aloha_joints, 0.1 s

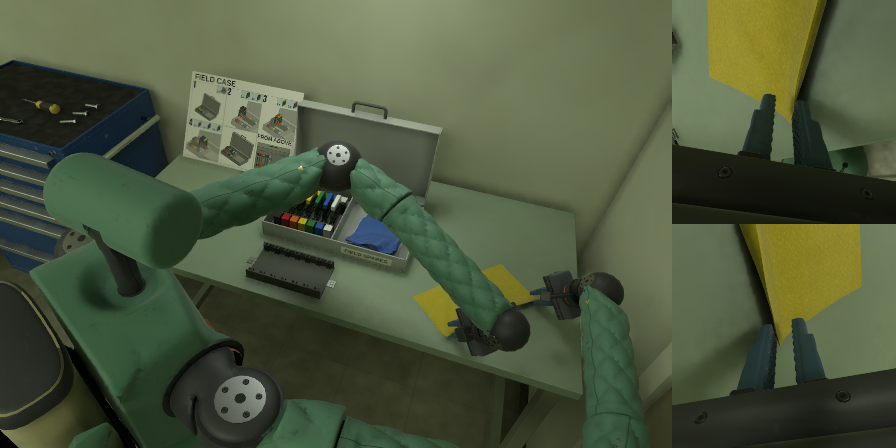R joints 86 63 -90 87 -64 61 37, 876 -433 881, 23 55 -80, 30 74 60, 16. L joints 104 -20 -111 78 97 -103 71, 635 -336 881, 22 55 -80, -30 -74 -60, 17. Torso joints 565. Base. Camera -61 -563 1835, 54 50 -68, 70 -71 3
[1.821, -0.347, -1.931, 1.356, 1.694, -1.801, 1.231, 0.15, 1.500, 1.102, -1.574, 1.513, -1.110, 1.060, 0.650, 0.15, 0.565, 0.000, 0.000, 0.000]

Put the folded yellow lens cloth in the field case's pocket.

[1.837, -0.356, -1.908, 1.352, 1.701, -1.781, 1.217, 0.15, 1.530, 1.126, -1.582, 1.528, -1.146, 1.100, 0.686, 0.15, 0.565, 0.000, 0.000, 0.000]
